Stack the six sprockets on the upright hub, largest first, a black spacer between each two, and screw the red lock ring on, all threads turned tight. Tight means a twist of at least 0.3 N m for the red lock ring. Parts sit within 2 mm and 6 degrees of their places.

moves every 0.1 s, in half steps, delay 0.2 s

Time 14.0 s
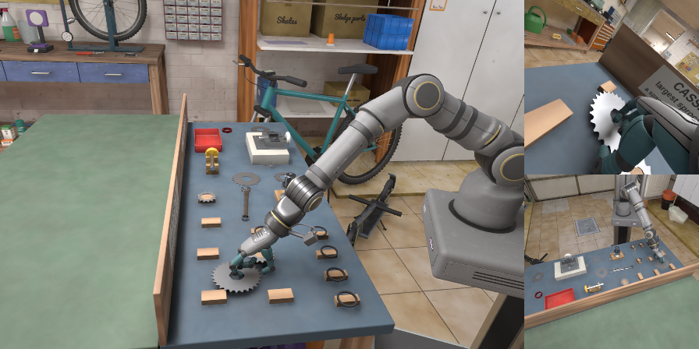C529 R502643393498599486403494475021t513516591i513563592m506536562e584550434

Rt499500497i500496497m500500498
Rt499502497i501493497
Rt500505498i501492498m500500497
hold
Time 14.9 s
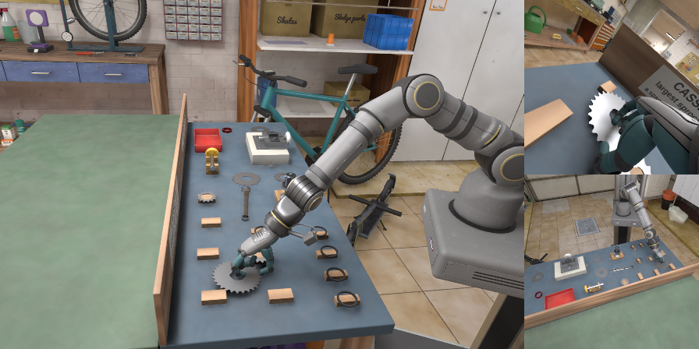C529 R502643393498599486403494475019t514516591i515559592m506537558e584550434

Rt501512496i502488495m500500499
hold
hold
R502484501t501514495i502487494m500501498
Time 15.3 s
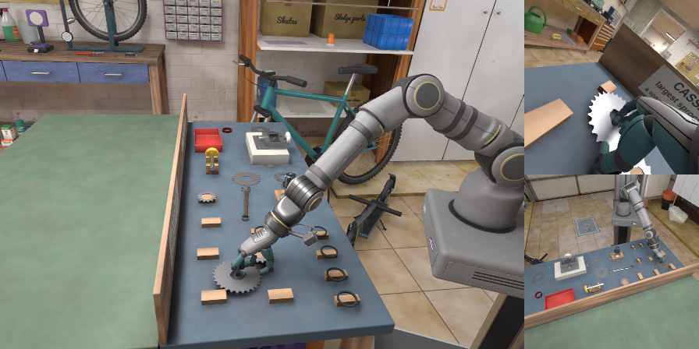C529 R502643393498599486403494475019t514516592i515559592m506537557e584550434

R501468502
R505450510t501515494i502486493
R512438524502504501500
R524426551502508501500
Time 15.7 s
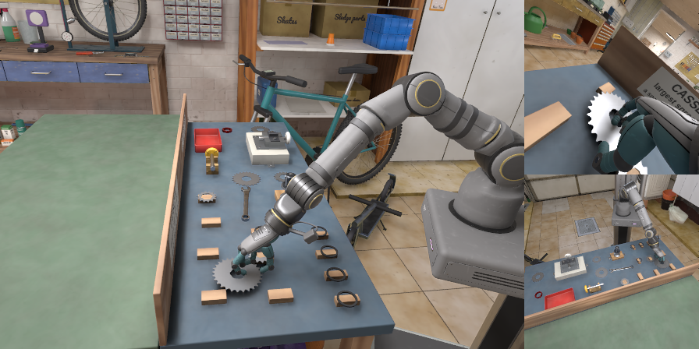C529 R502640394498599486403494475019t514517591i515559592m506538555e585548435

R536420575504514499500
R547422600505518497500
R554428612505522497500
R558438622506524495500
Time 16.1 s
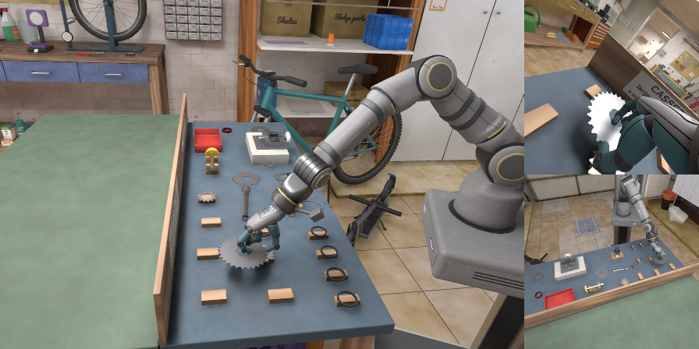C529 R506628403497599488402494480019t514517591i515559592m506538555e593538440

R560446627507526496500
R562454629507526496500
R563460632507528496500e577456529
R564466634507528496500
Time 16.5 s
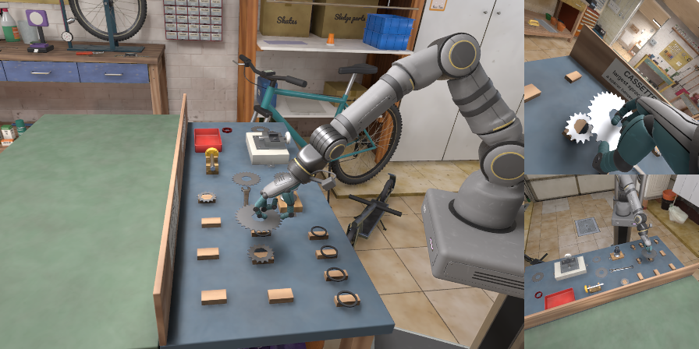C529 R515619422497600492400497493019t514517591i515559592m506538555e604528445

R564470634507528496500t502516494i502484493m500500499
R564476634507526496500
R562482633507524496500t501517493i502483492
R562490629507520496500
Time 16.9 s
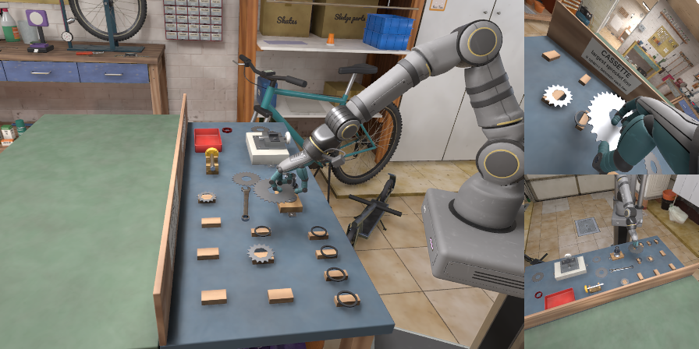C529 R524615443498600496400498508019t514517591i514559592m506538554e616523449

R556500619506518495500
R543512592505514497500
R531522564
R517518534
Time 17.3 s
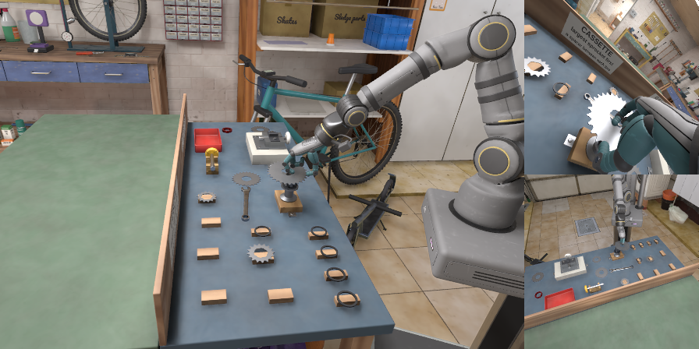C529 R533614461500600499402500518019t514517591i514559592m506538554e623522452

R507512517
hold
hold
hold
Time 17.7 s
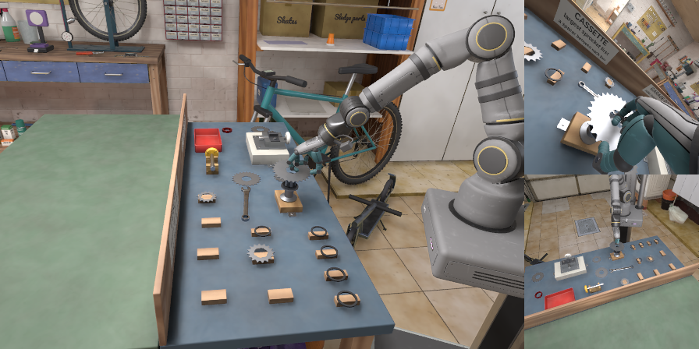C529 R535617466500600500402500520019t514517591i514559592m506538554e623522453

hold
hold
hold
R498498499
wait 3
R499504502490500499500
R499508502480500498500
R499510502473498498500
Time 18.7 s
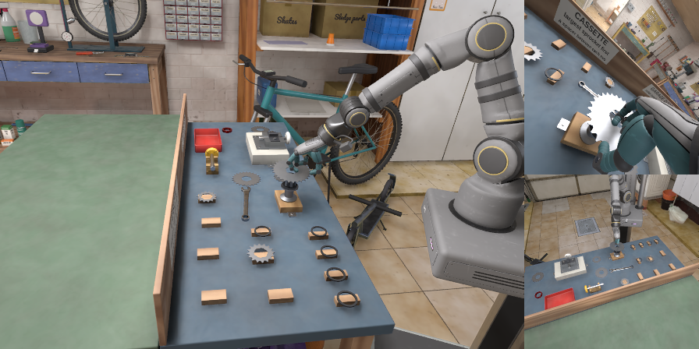C529 R535617465500600500402500519019t514517591i514559592m506538554e623522454

R499508504475498499500
R499506502
R499504502
hold
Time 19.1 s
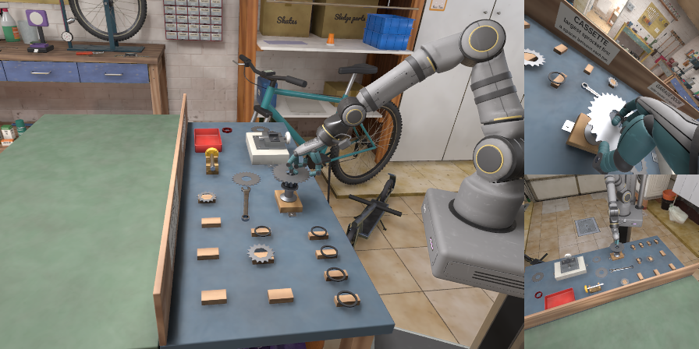C529 R535618465501599488402503519019t514517591i514559592m506538554e625527464

hold
hold
R500500500t501514495i502487494m500500499
Rt500505499i501495499
Rt500499500i500501500m500500501
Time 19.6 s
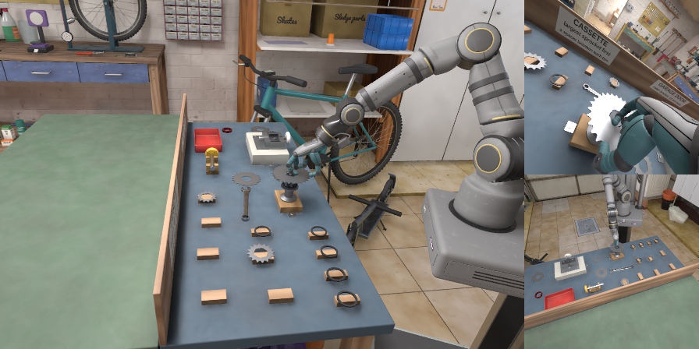C529 R535619465501599486402504518019t514517591i514559592m506538553e625527465

Rt500498500m500500501
Rt500497500i500502500
Rt500497500i500503500
Rt499495499i499507499m500500501
Ri499509499m500499504
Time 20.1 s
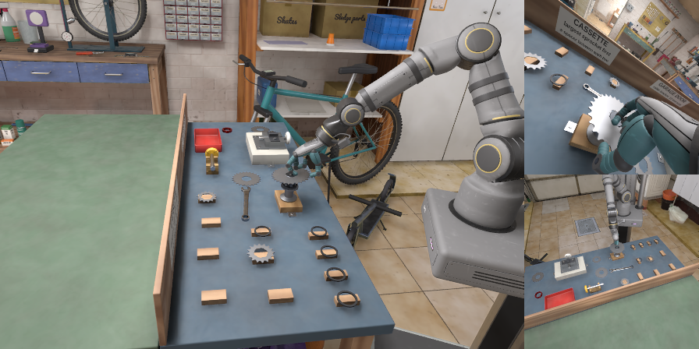C529 R535619465501599486402504518022t514514592i514561593m506538554e625527465

Ri499509498m500500505
Ri499507499m500500505
Rm500500504
Rm500499503
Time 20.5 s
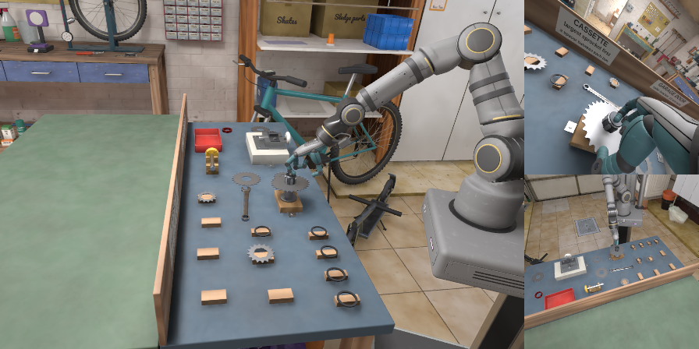C529 R535619465501599486402504518029t513510591i513567591m506537558e625527465

R497496503i499506501
R497494503m500500501
R496490501
R495484496
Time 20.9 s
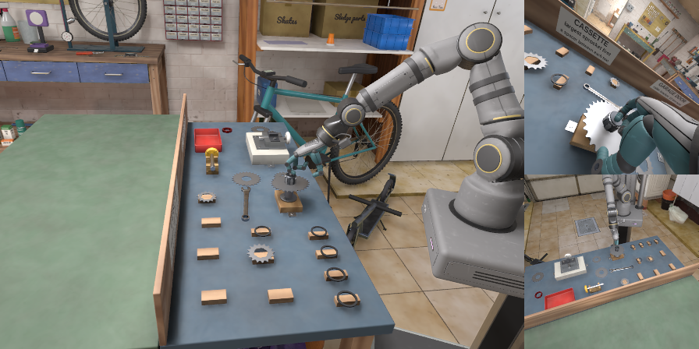C529 R535619465501599486402504518029t513510591i513568591m506536562e625527465

R489476488500496500500i500501500
R474476467502492501500i500497500
R455484443504484501500i500495500
R437500418508478502500
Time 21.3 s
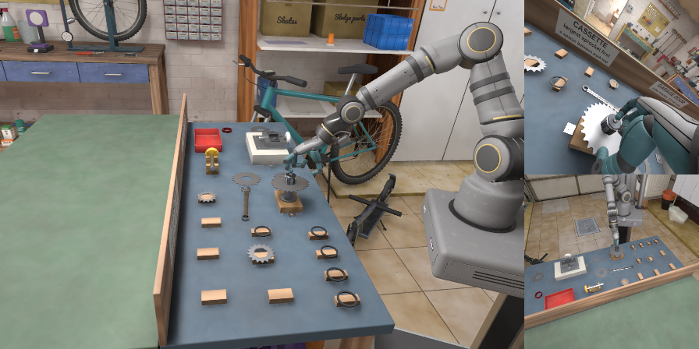C529 R534616464501599486402504518032t513510591i512573591m506537562e625527464

R426514405510472503500i500498500
R423528400511468503500i500499500
R424538398511466503500e416536481
R426550399511464505500
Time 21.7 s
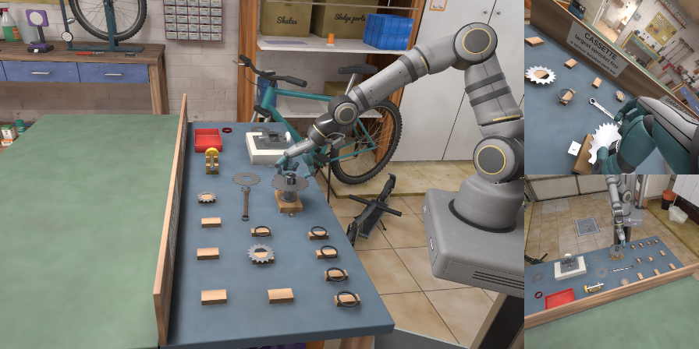C529 R525616453502599490400502506030t513510591i513569591m506537562e616528460

R429560404511466505500
R438570415511470505500
R448574428510474503500
R464568452508482502500
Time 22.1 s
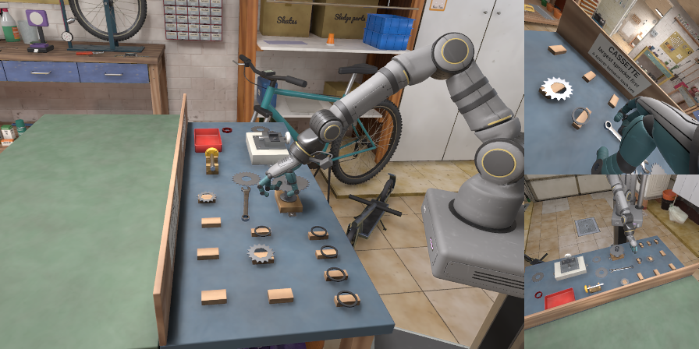C529 R514624437501600496401501488029t513510591i513568591m506537562e602536457

R478554470504488501500
R489534486
R495518494
hold
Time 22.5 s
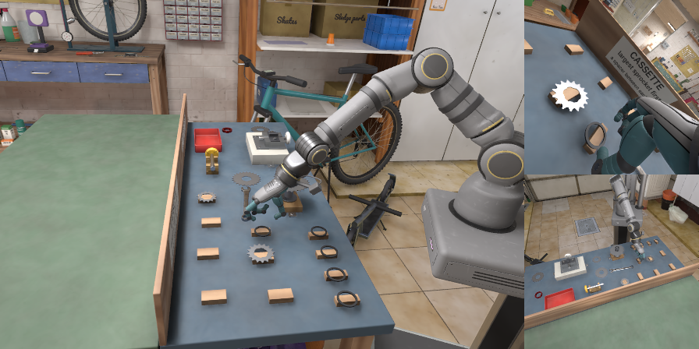C529 R508634430501600500402501478029t513510591i513568591m506537562e595542454

hold
hold
hold
R501508502
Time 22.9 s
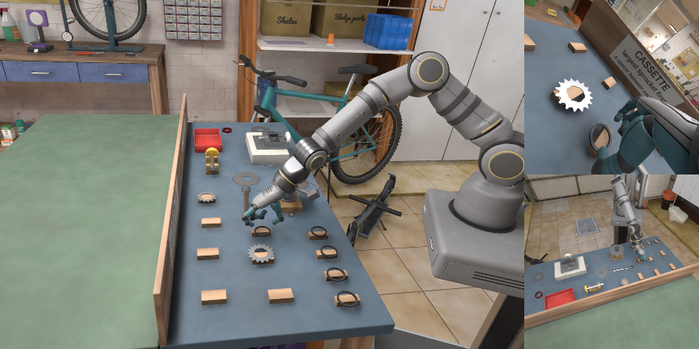C529 R508636429500600500403500477029t513510591i513568591m506537562e594542453

R501516502
R499522502
R500522500
R500520500
R499516502
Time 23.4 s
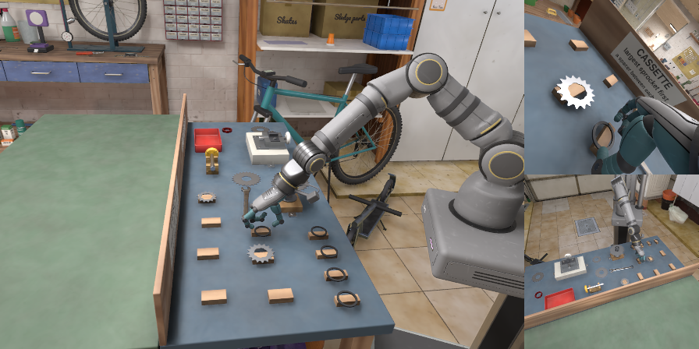C529 R508638429500600500403500478029t513510591i513568591m506537562e593544453

hold
R500504500
hold
hold
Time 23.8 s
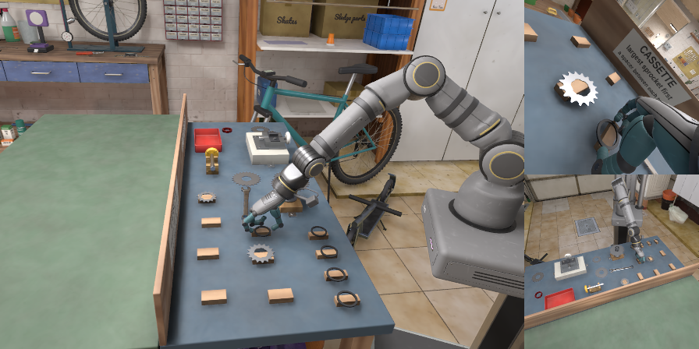C529 R508640429500600500403500477029t513510591i513568591m506537562e592544452

hold
Rt500502500i500497500
Rt501508500i501492500
Rt502512500i502488500
Rt501505500i500499500
Rt500503499i500498499m500500499
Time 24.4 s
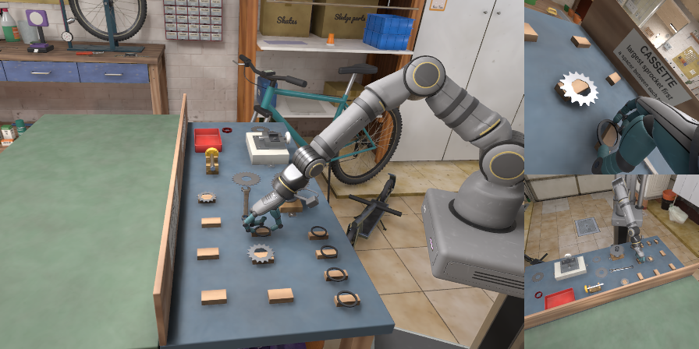C529 R508640429500600500403500477022t513515591i514563592m506537562e592544452

Rm500500498
Ri501496499m500500497
Rt500504499i501495499
Rt500505499m500500497
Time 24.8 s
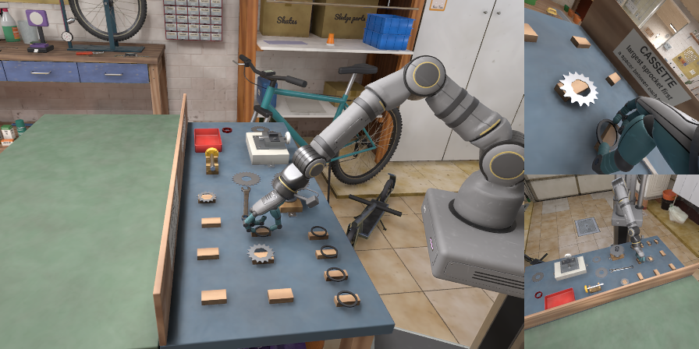C529 R508640429500600500403500478022t513515591i513564591m506537560e592544452

Ri501494499
R501498502
R501486502t500507499i501493498m500500498
R503470505
R508446515t500509498i501491497m500500498
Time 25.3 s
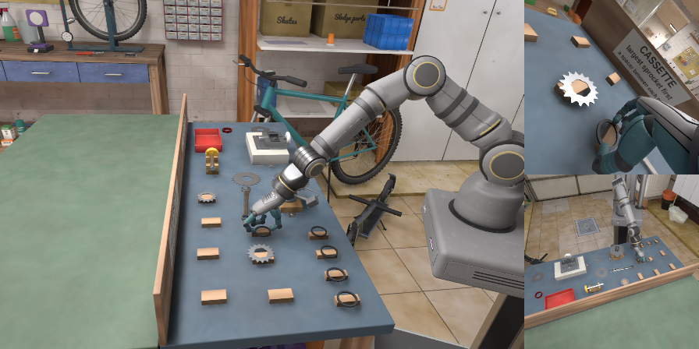C529 R508640429500600500403500478022t513515591i514563592m506537557e592544452

R516426530
R528414554t500510497i501490497m500500498
R536408574
R545412593
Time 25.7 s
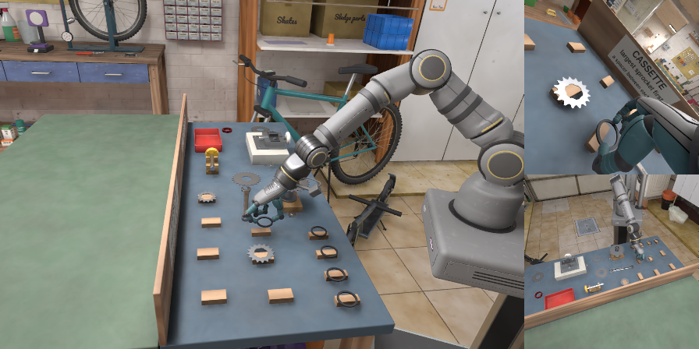C529 R509631433500600500403500478022t513515591i513563592m506537555e598540456

R553422603m500501499
R556434613e593492572
R559446616
R559464616
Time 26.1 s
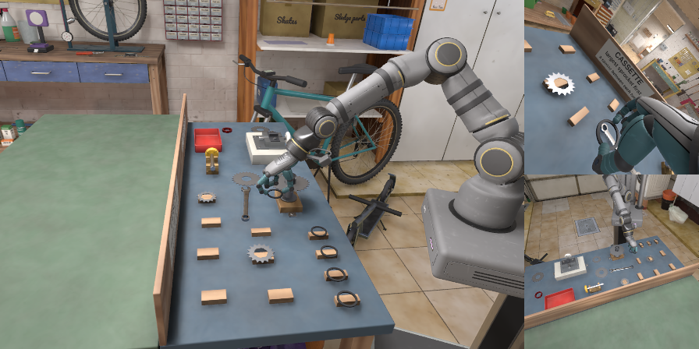C529 R517618447500600500403500478023t513515591i513563592m506537553e611536467

R555482608
R542502583
R528518554
R513520527
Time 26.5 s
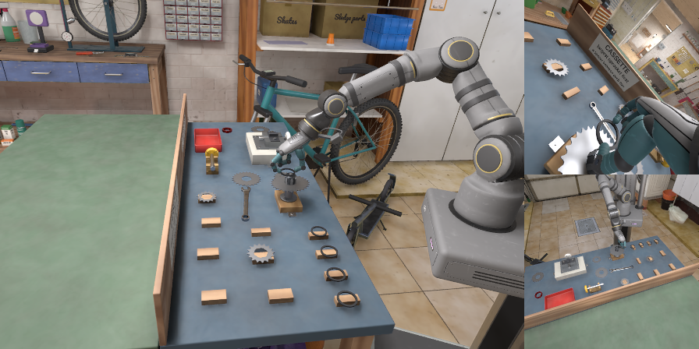C529 R525614464500600500403500478023t513515591i513563592m506538553e622538476

R505514512500500500500
hold
hold
hold
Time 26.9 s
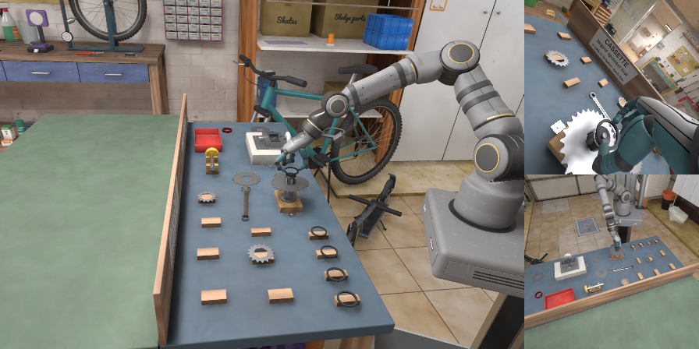C529 R527616468500600500403500477023t513515591i513563592m506538553e624539477

R500506500500514500500
R500510500500530500500
R501514498500542500500
R500512500500546500500
R500510500502534501500
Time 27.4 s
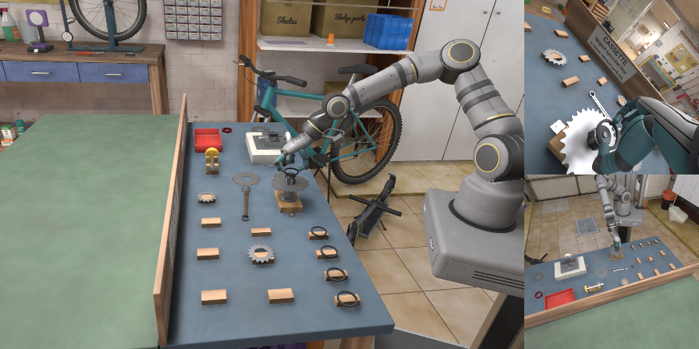C529 R527618468500600500401500485023t513515591i513563592m506538553e622535473

R499510502
R499510502
R499514502500504500500
R500514500
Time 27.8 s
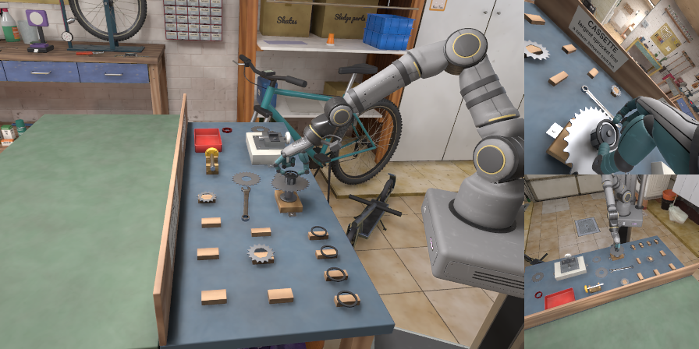C529 R527619467500600500400500503023t513515591i513563592m506538553e619530466

R500514500
R500512500
R500512500
R500510500
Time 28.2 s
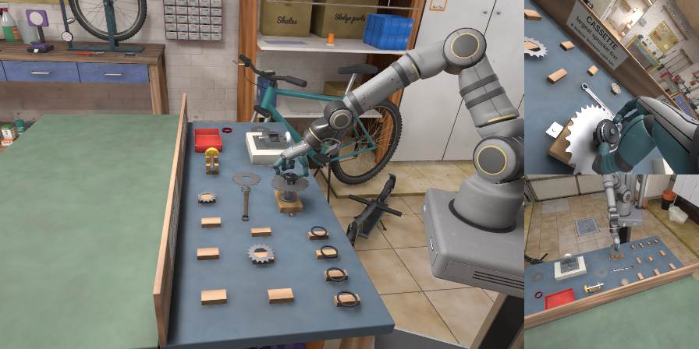C529 R527622468500600500400500504023t513515591i513563592m506538553e617531465

R499510502
hold
R500504500
hold
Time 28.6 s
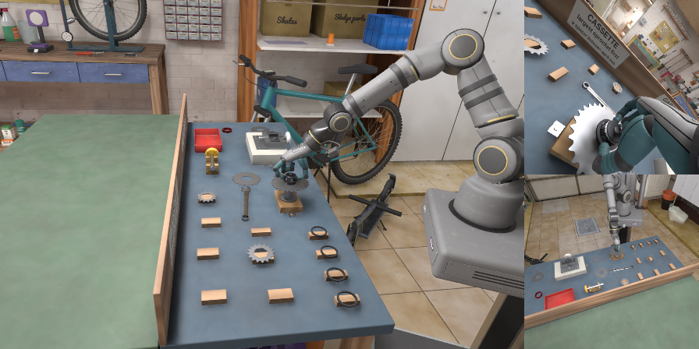C529 R527623468500600500400500504023t513515591i513563592m506538553e617531465

hold
hold
R499498502t500507499i501492498
R499494502t500502499i500497499
R499482502t500499500i500501500
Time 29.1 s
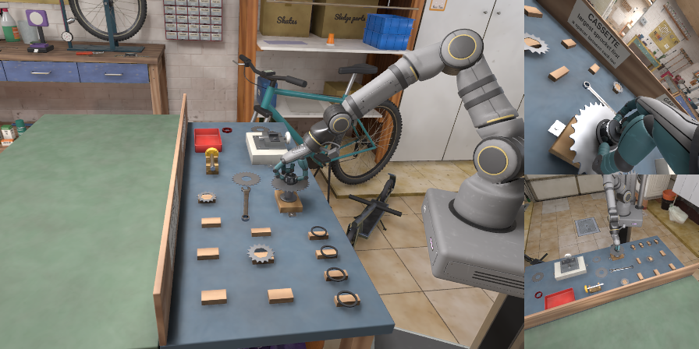C529 R527624467500600500400500504023t513515591i513563592m506538553e617531465

R499466502t500498500i500502500
R493452510t499497500i499503500
R482446524500502500500t500498500i500502500m500499503
R464464552500504500500m500500505
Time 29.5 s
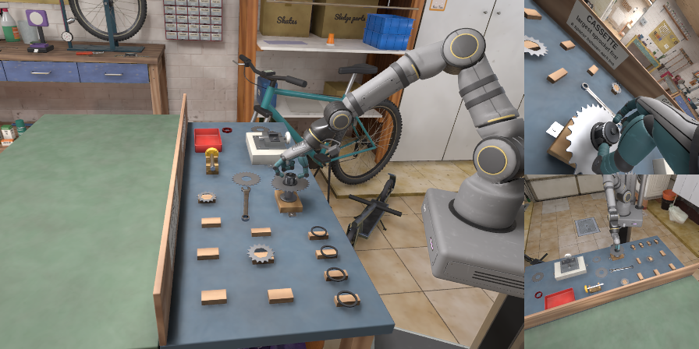C529 R526620468500600500400500504025t513513591i513565592m506538553e618530465

R443490579500508500500m500500505e474552544
R427520597499510502500m500500505
R422542606499512502500m500499504
R423562604500514500500m500499503
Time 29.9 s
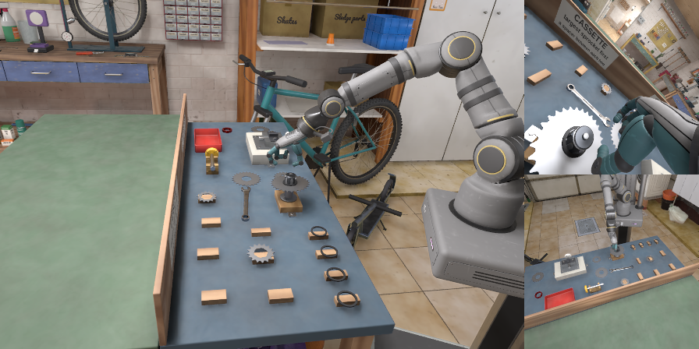C529 R519616477500600500400500507026t513512591i513566592m506537559e616536471

R428576602500514500500
R436590589502514501500m500500501
R448596576502512501500
R463586554
